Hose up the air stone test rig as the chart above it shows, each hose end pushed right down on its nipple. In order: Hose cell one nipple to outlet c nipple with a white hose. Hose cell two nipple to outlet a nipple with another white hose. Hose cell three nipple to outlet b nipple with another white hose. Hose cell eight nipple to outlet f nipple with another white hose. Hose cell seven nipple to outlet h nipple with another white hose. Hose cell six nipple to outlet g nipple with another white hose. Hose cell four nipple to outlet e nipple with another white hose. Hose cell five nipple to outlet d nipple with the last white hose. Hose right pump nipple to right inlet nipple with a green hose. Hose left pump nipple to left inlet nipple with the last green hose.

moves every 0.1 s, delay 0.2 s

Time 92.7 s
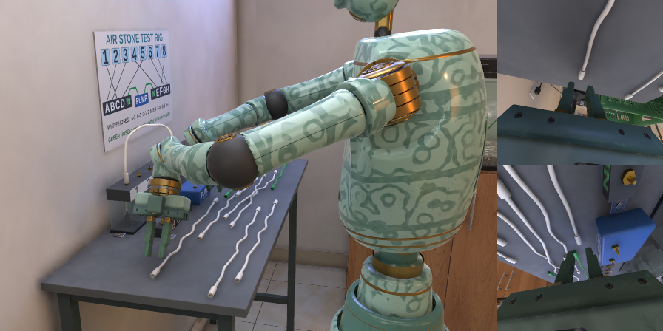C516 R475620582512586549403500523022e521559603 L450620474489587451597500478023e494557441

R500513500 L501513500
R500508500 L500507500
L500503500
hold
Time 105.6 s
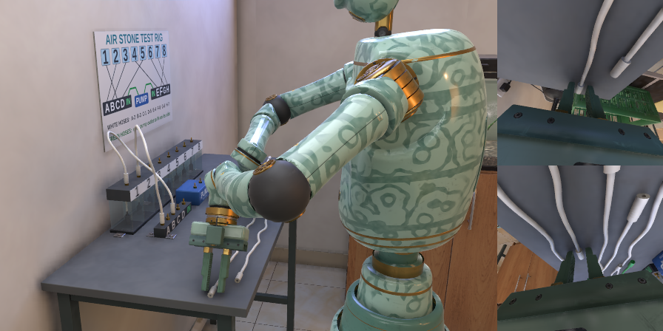C516 R506626563511587549403500523022e522561603 L482627455489587452597500477022e512560415

hold
hold
hold
hold
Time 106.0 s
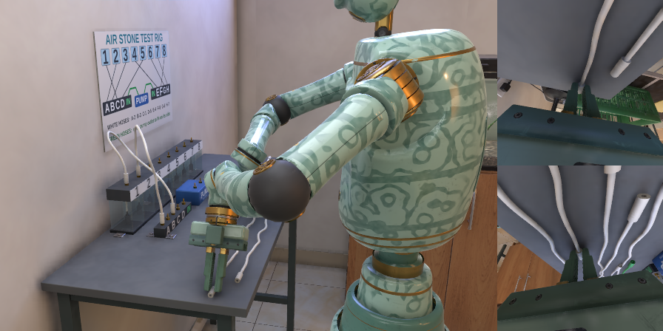C516 R506626563511587549403500523010e522561603 L482627455489587452597500477010e512560415

hold
R500494499498501502500 L501494501502498501500
R499487498496502504500 L501488503505496503500
R498479498494505506500 L500480505508494505500
R496475498492507508500 L500475507511492506500
R492474500490508510500 L497476510513490506500
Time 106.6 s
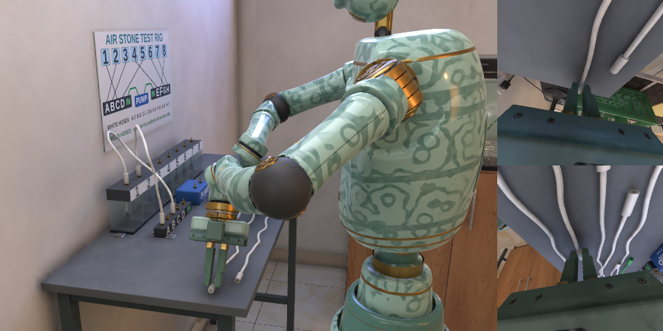C516 R506623563509589545403497525010e522560605 L482623455488589455598504481010e512559414

R489476502489508511500 L495480514514490507500
R485480505488508511500e512501525 L493484518515490507500
R482483507488508511500e515506524 L492487520515489507500
R482484509489509511500e515506523 L492488521515490507500
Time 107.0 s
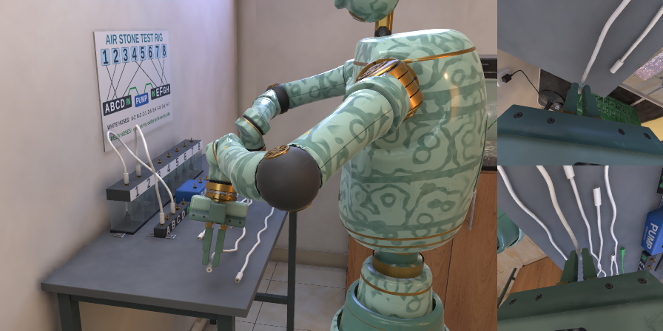C516 R502612563499595531408487537010e523554614 L481614460484594471599516497010e514553409

R482483509489509511500 L492488520515490508500
R481483508489508512500 L491488520515490508500
R481483508489508512500 L491488520515489508500
R481483508488508512500 L491488520515489507500
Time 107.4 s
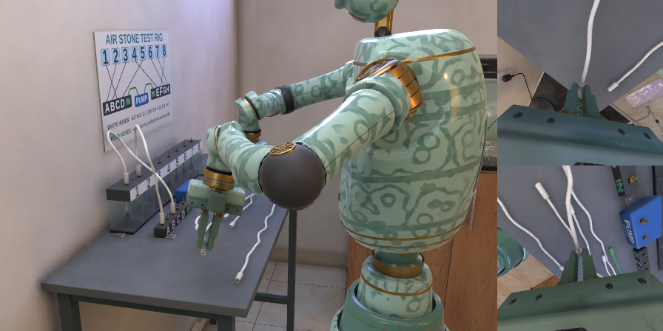C516 R494605566487598515416481551010e529556624 L477609469476596488595526517010e515552408

R481482508488508512500 L491487520515490507500
R481482508489508512500 L491487520514490508500
R482482508489508511500 L491487520514490508500
R481482509488509511500 L491487520515490508500
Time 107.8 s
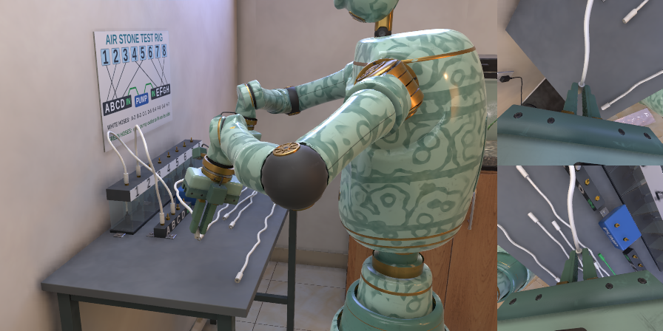C516 R486598570471596500427477564010e535558631 L473604477466594504588530538010e516552407

R481481509488509512500 L491487519515490508500
R481481509489508512500 L491486519515490507500
R482481509489508512500 L490486519515490507500
R481480509489508512500 L490486519515490508500
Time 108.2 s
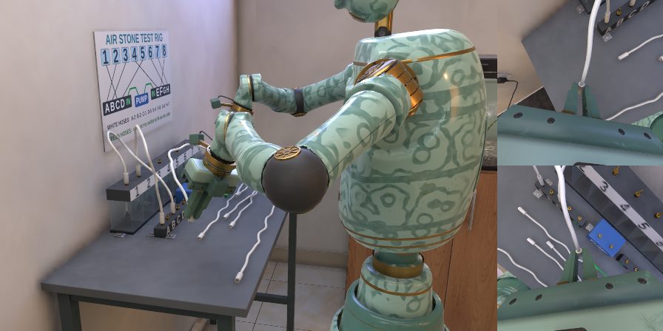C516 R477590573455589489439479577010e541560636 L468599486454587517577529557010e517553407

R481480510488509512500 L491487519515489508500
R478483508488509512500 L491488519514490508500
R474488505489508511500 L491491519514490507500
R465495499490508511500 L491499521514490507500
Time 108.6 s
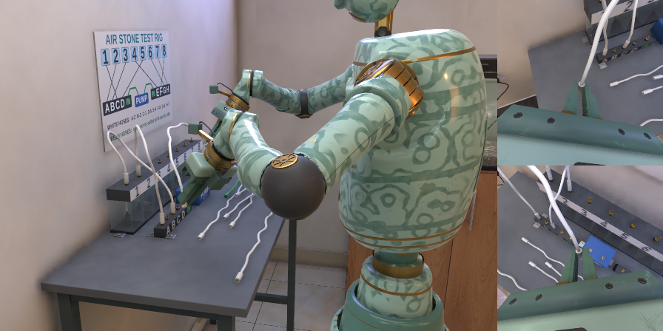C516 R469582577439577482453484587010e546562639 L464593494441576527564523574010e516556409

R457502493490508511500 L491506522513491507500
R451508489490507511500 L492510523512491507500
R449511487490507511500 L492513524512491507500
R453511488491507510500 L492516526511492506500
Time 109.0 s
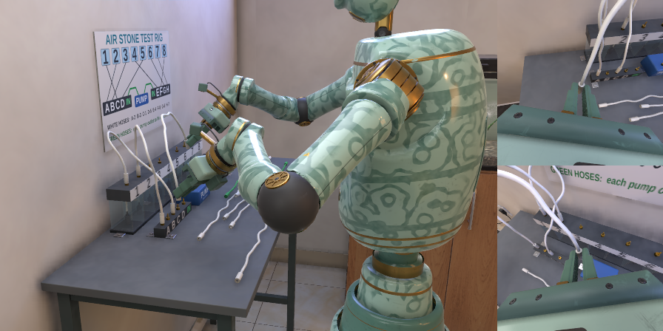C516 R453581576427564478465491593010e545568635 L460593503430564531551513585010e515565415

R460510489493506508500 L493518530509494505500
R471508492495503505500 L494520536507495504500e499528535
R481507494498502503500 L493523541505496503500e498525540
R489505497 L491523541504497502500e497521541
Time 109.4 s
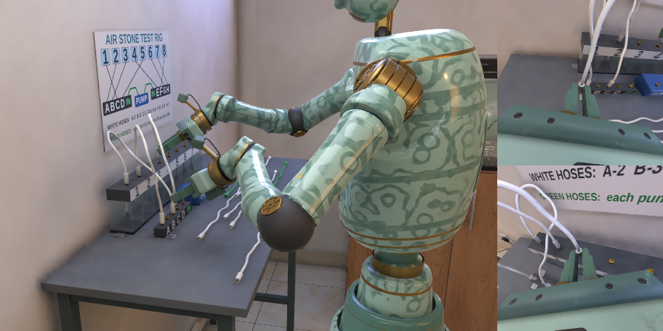C516 R434585572418552478474499596010e539574623 L456600515422554532540504592010e515577425

R494503497 L489521537e496515537
R497501498 L488517527501500501500e495507527
R499501499 L487511517e495502517
R500500499 L491506508e496499509
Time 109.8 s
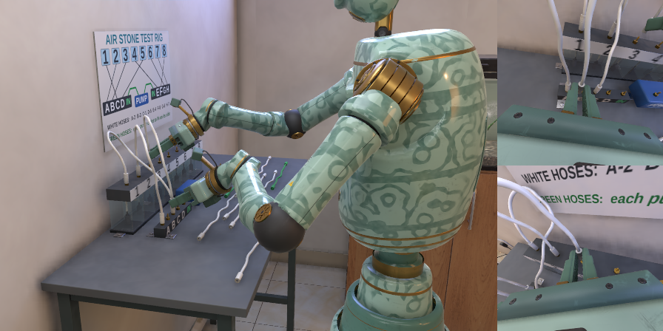C516 R430587570416551479475499597010e537575618 L451610531419550531536500593010e514586442

L495503502500500500500e497499504
L498501500
hold
hold
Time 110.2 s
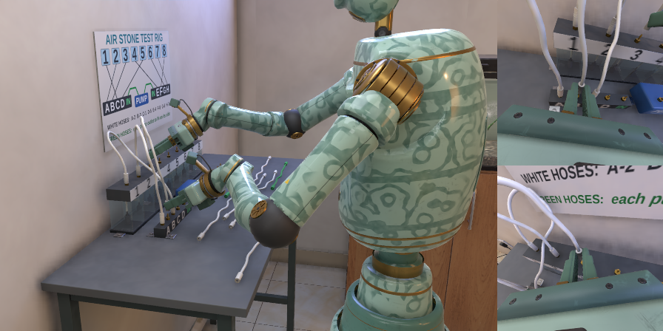C516 R429588570417551479475499597010e536575618 L448612534419549532536500593010e512587447

hold
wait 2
R501503500 L500502500
R501506500 L500505501
R501506500 L501506501
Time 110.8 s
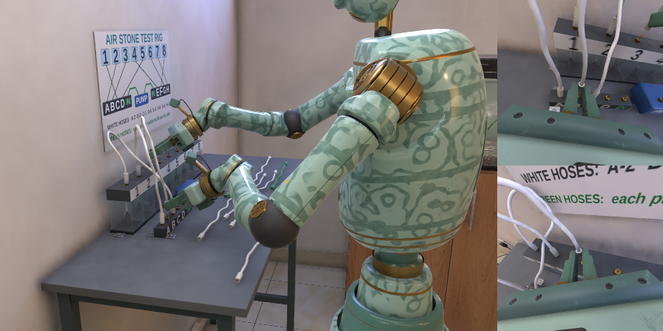C516 R429588570417551479475499597010e536575618 L448612534419549532536500593010e512587447

R500505499 L501505500
R500507499 L501507500
R500510500 L501511500
R500514500499500500500 L500514500
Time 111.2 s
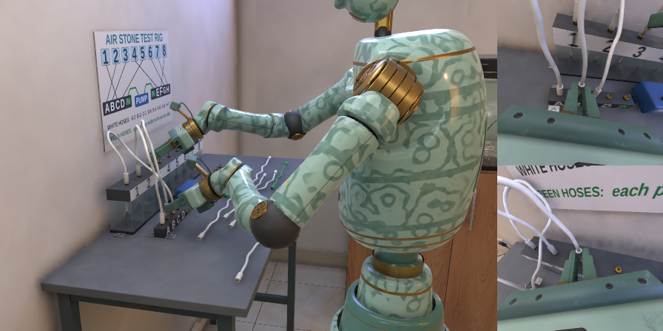C516 R429590570417551479475499597010e537576618 L448615534419549532536500593010e512587447

R500516500 L500515500
R500515500 L500514500
hold
hold
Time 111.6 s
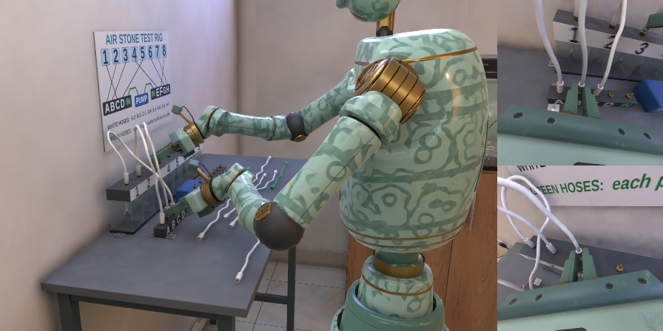C516 R429592570415548478475500597010e538577617 L448617534418547532536500593010e514588448

hold
R500506500 L500505500
R500502500501500497512 L500502500499500497512
R500501500 L500501500
hold
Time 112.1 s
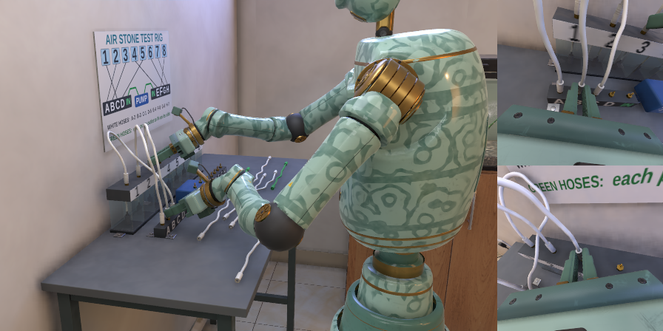C516 R429593570415549478475500597010e538578617 L448617534418548532536500593010e514588448

hold
R502499500 L502499499
R505498501 L504498498
R511496503 L509497496
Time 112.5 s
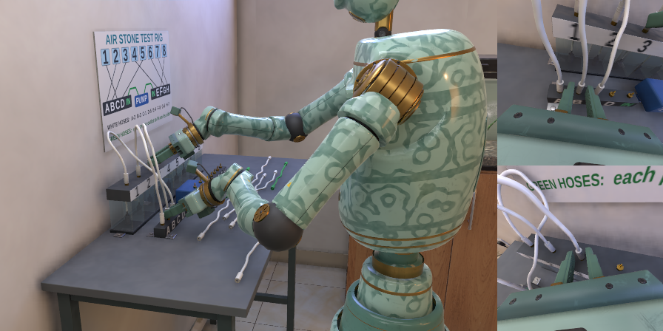C516 R429593570416550479475500597022e538577617 L448618534419549531536500593022e514588448

R521491505501499499500 L514495495498501500500e502498492
R531486507502498498500 L518494494497502499500
R539482509503497496500 L518493493496503498500
R545479511504497495500 L518494493495504497500
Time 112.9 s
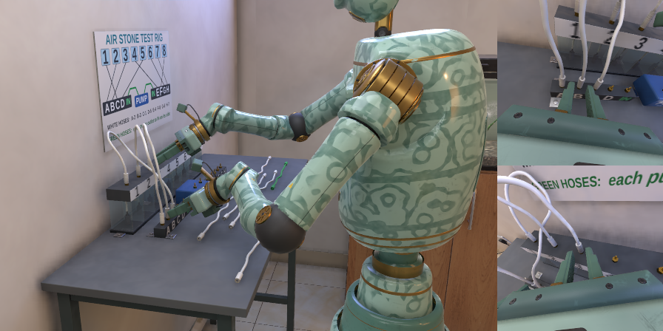C516 R436590572417551478474499597022e540578620 L452616533419550532537501593022e515588446

R548478512505496495500 L517493494493505497500
R549480512506495494500 L517492494492506496500
R551484512507494492500 L520490493490507495500
R552489512509494490503 L523489491489508494503e493491493
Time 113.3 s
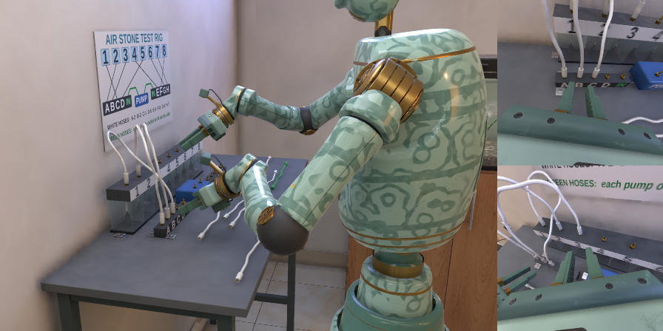C516 R455582577421557478469495595022e548575632 L460613530424556532543507590022e515587442

R551495512510493490500 L524488489487509493500e492490493
R549501510511492489503 L523489486486509493503e492489493
R541506507511492488500 L520493482486510493500
R532511503511492488504 L516497478485510492503
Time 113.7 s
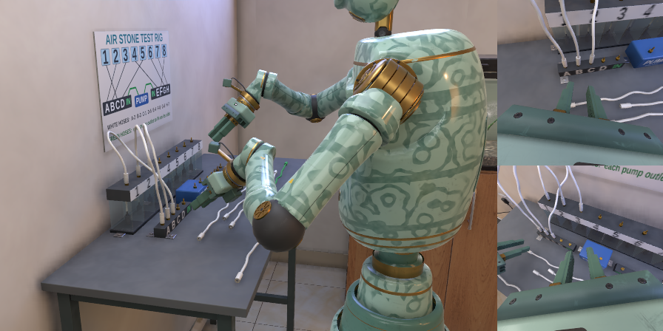C516 R478578582433571480458486590028e558564646 L470608525434569530556518581028e512583437

R524514499511491488500 L512500474485510492500
R520516498511491488503 L511502472485510492503
R519516497511492488500 L511502471485510492500
R519516497511492488503 L511502471485510492504
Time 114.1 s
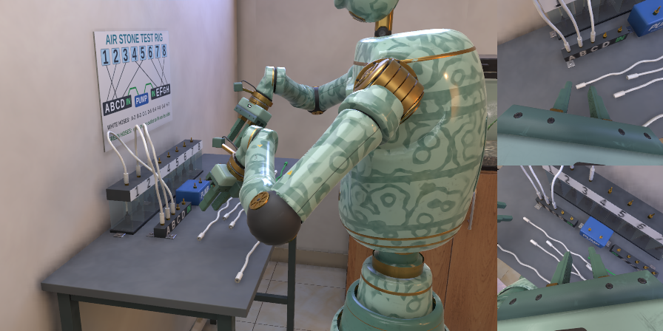C516 R489583583445582484447480582035e558561648 L476608516445580524568526568034e511578433

R519516497511492488500 L511502471485511493500
R519516498511492488504 L511502471485511492503
R519516498512492489500 L510502471485510492500
R519515498511492489503 L510501471485510492504
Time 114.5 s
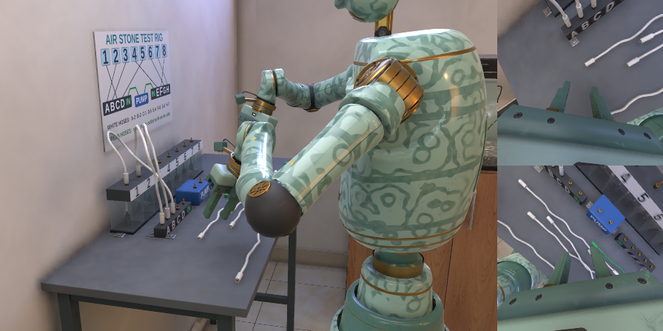C516 R497590582461592493434478572042e554558647 L481609504457589514581531550041e510571426

R519515498511492489500 L511501470485510492500
R519515498511492488503 L511501470485510493503
R519515498511492488500 L510501470485510493500
R519514498511492489504 L510501470485510492503
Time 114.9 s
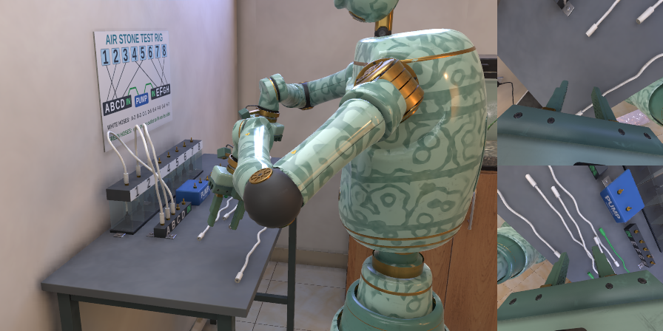C516 R505597581476597505422478559048e548556644 L486609492469595500591529530048e510565421

R519514498511492489500 L510501470485510492500
R518514499511492489500 L510501470485510492503
R518513499511492489500 L510500470485510493500
R517513499511492489500 L510501472485510492500
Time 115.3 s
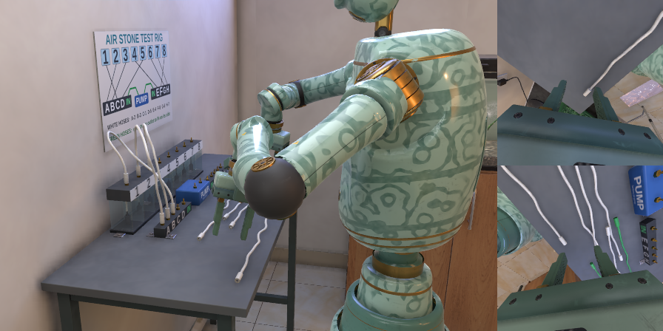C516 R512603581491598520413483546052e541554639 L490610479478596484597523510054e510560417

R514514498511493489500e482500480 L508504478485510492500
R511515496511493489503 L506507485485510493500
R506516494511492489500 L505511494486510493500
R502515494510493490500 L503514500487509494500e482498522
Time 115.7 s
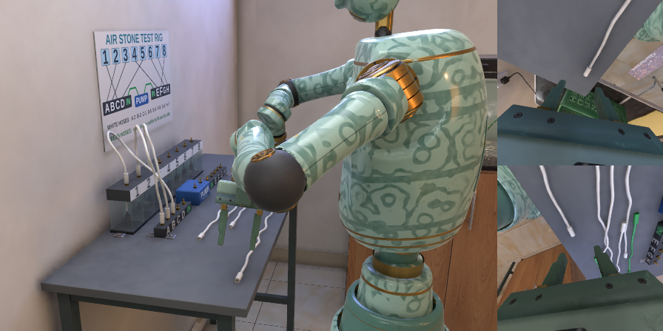C516 R519610580505593537406492532052e532553630 L494611468486592464599511489054e509556416

R500512495507495493500e486498480 L502512503490507495500e483496521
R500508497504496496500e491496487 L502507503493504497500e488497516
R501504498502498498500 L502503502497502498500e494499508
hold
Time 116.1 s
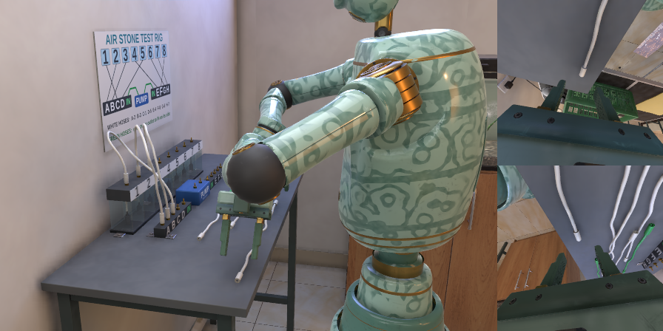C516 R520615578511587548403499524055e526552622 L495616469488587453598502478054e503555423

L500500500500500500500
hold
R500500500500500500469 L501500500500500500470
R500502500 L501502500
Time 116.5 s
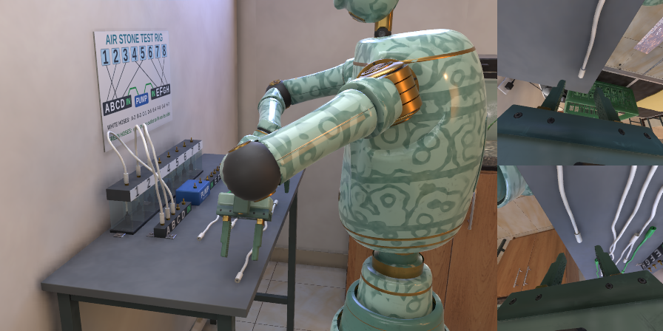C516 R520616577511586549403500523055e525552620 L495616469488587451597500477054e502555425

R500505500500499500476 L500505499500500500486
R499511499 L500511499
R499515499 L500515499
R500517500 L500517499
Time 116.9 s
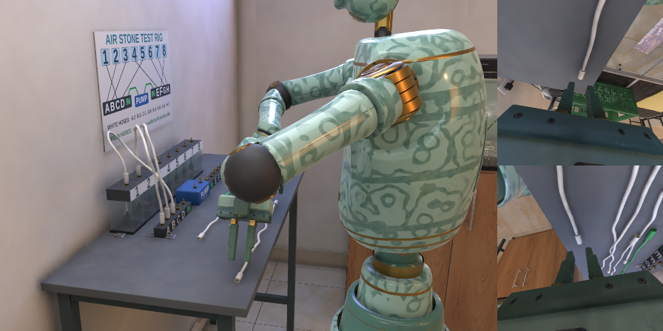C516 R519618577511586549403500522022e525553620 L495618469489587451597500477022e502556425

R501516500 L500516500
R501512500 L500512500
R500508500 L500508500
hold
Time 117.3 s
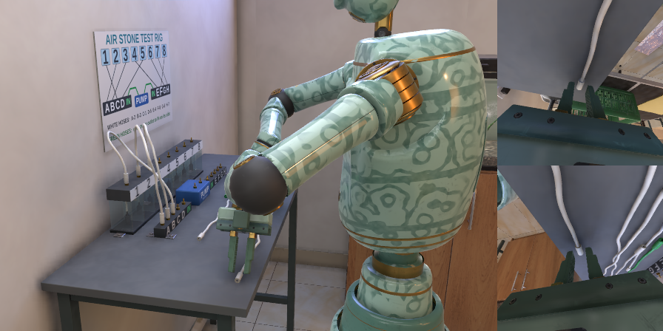C516 R519625577511586549403500523022e527559619 L495625469489586451597500477022e504561425

hold
hold
R501500500500500500478 L501499500500500500478
hold
hold
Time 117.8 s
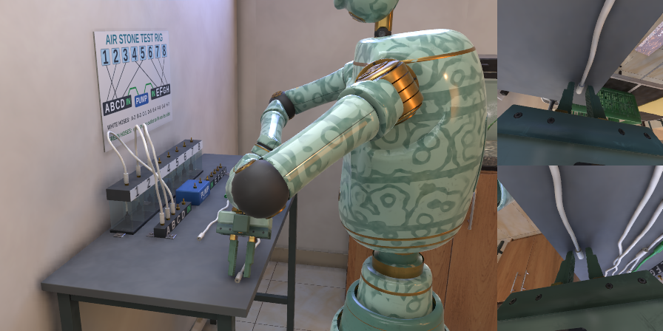C516 R519626577511586549403500522022e528560619 L495627469489587451597500477022e505563425

R500499500 L500500500
hold
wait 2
R500493499 L501493501
R500484498 L501484502
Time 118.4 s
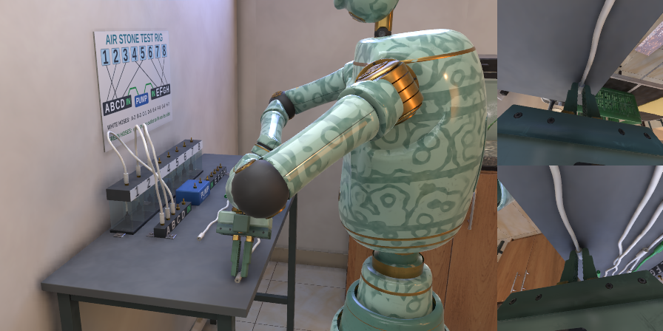C516 R519626577511586549403500522010e528560619 L495627469489587451597500477010e505563425

R500472497e492478500 L501472503
R500463496e490470499 L502462504e484465504
R499459495e489464498 L502457505e482457506
R499460495e490464498 L502459505
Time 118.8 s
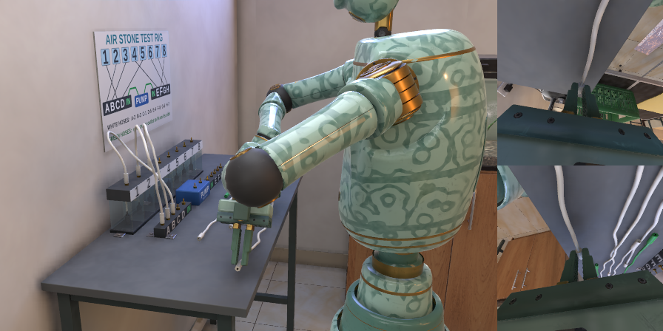C516 R519618576511587549402500522010e526555619 L495618470488587452597500477010e502558425

R499468496e493470497 L502468503
R500478497e495475497 L502478502e494477504
R500489499e497485498 L501489501e496485503
Re499495500
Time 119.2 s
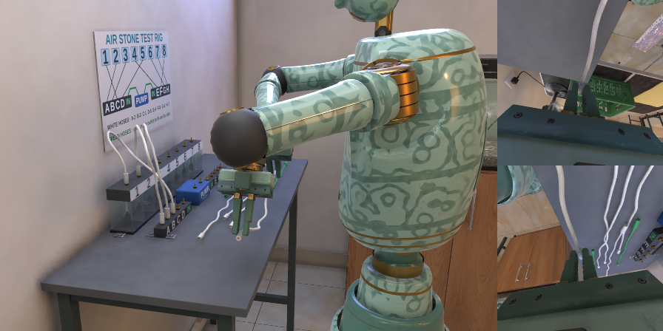C516 R519603574511587549402500522010e522541618 L496603471488587451597500477010e497542427

L500499500
hold
hold
hold
B500494500
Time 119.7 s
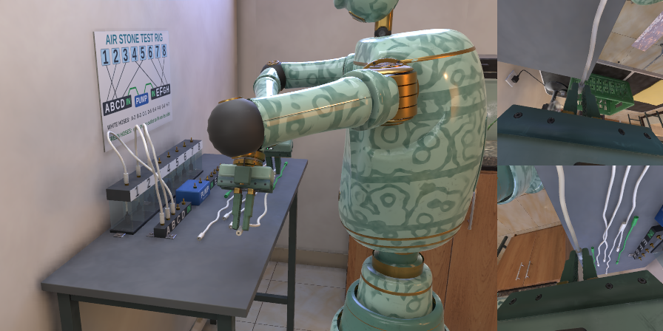C516 R519601574511586549403500522010e521537617 L496601471489586451597500477010e496539428

B500484500
B501472500
B501462499
B501453499
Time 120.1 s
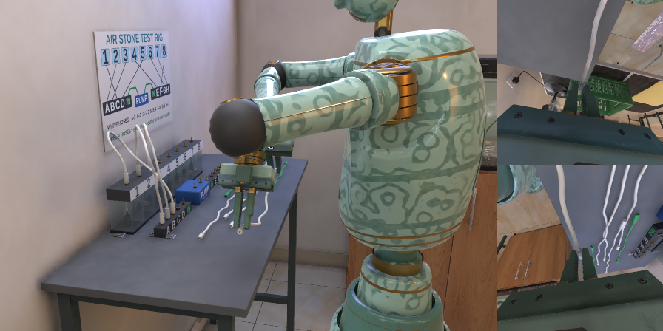C516 R519601578511586549402500522010e522537620 L497602475489587451597500477010e497539431

B501446500
B501442500
B501439500
B501438499
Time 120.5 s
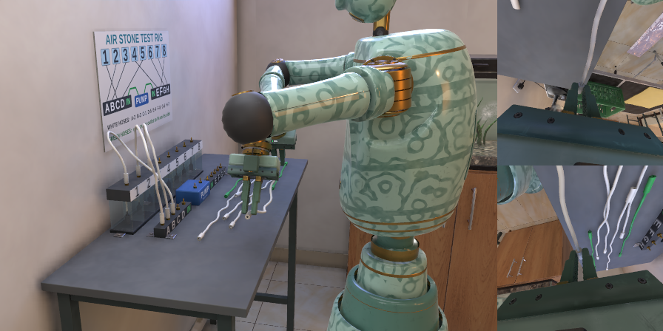C516 R524601599511586549403500522010e526537639 L501601496489587451597500477010e500539449

B501440499
B500446499
B500453500
B501461500
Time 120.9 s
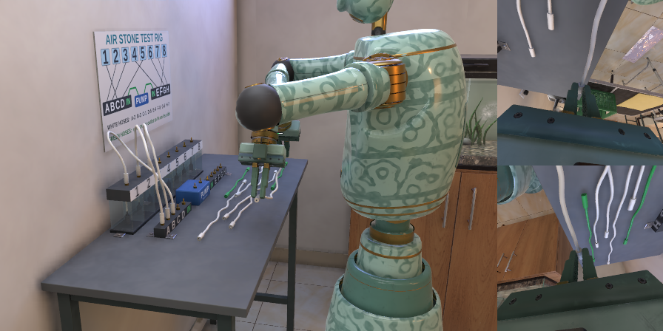C516 R529601625511587549403500523010e531537664 L506601522488586451597500477010e506539475

B501471500
B500483500
hold
hold
